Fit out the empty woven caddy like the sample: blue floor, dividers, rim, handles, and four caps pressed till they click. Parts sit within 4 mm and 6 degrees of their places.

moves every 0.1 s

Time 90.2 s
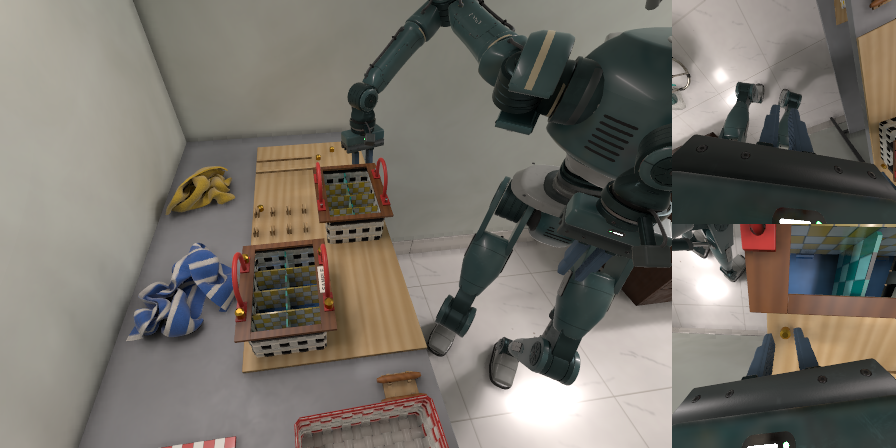C546 R522646445504599490407500462028e571546482 L597607326500600500414500551014e660554285

hold
R500500500500499500500
hold
R500500500500500500500
R500503500
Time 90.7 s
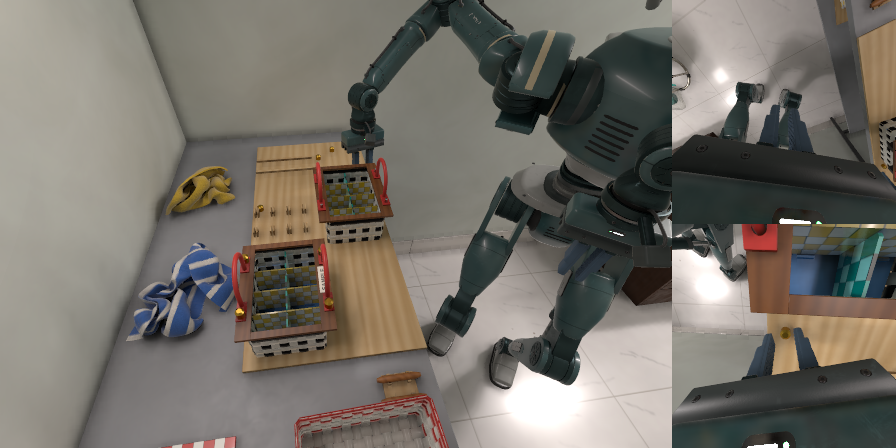C546 R522646445504599490408500461028e571546482 L597607326500600500414500551014e660554285

R499509500
R499514501
R499515501e495509501
R499511500
R500505500
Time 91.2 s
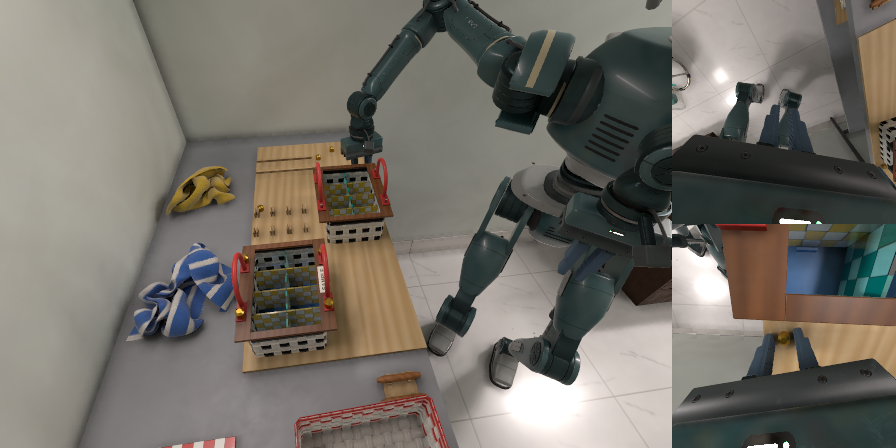C546 R522652445504599490408500462028e568549482 L597607326500600500414500551014e660553285

hold
hold
R500500500500500501472
hold
hold
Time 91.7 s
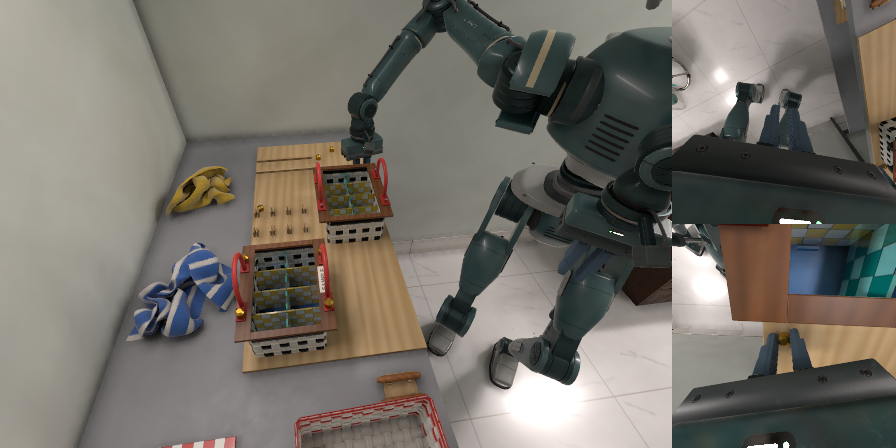C546 R522652445503599490408499462018e569549482 L597607326500600500414500551014e660553285

hold
hold
hold
R500498500
R500486500
R500472499
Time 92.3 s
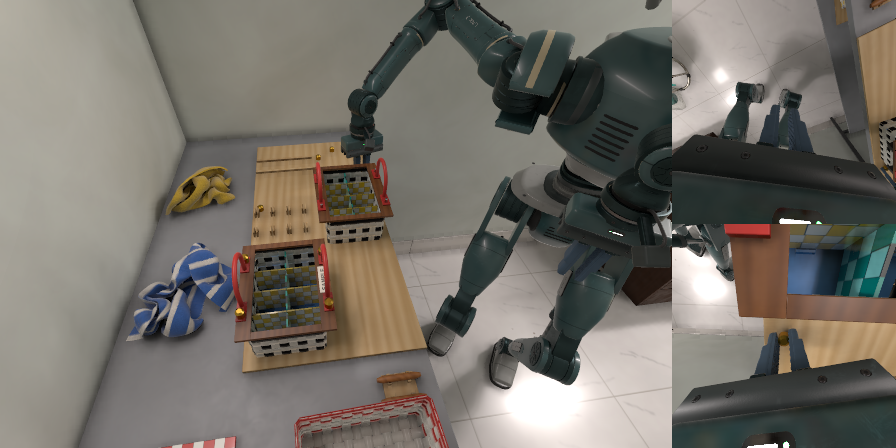C546 R522650445503599490408499462015e570548482 L597607326500600500414500551014e660553285

R501461497500501499500
R502456493500502499500
R504454487500505500500
R506453480500507500500
R508454475500508500500e513486497
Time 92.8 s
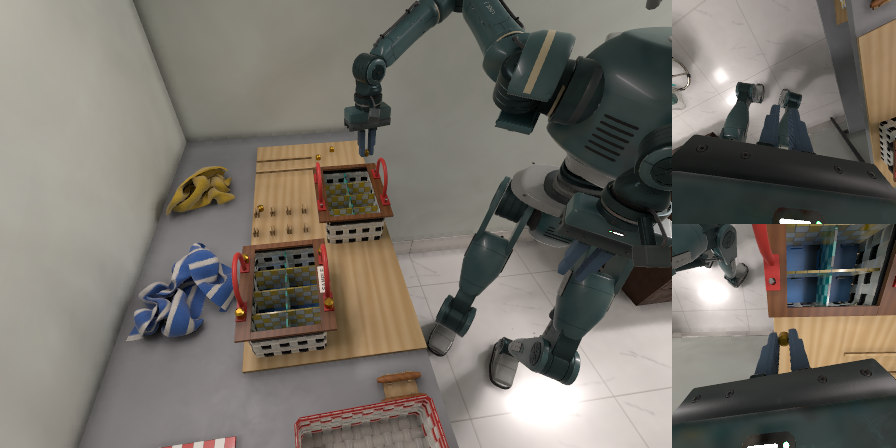C546 R524624438502600491405499469015e578539482 L597607326500600500414500551014e660553285

R508457472500509499500
R508465471499510499500
R508473471499510500500
R507487476500508500500
R505501483500506499500
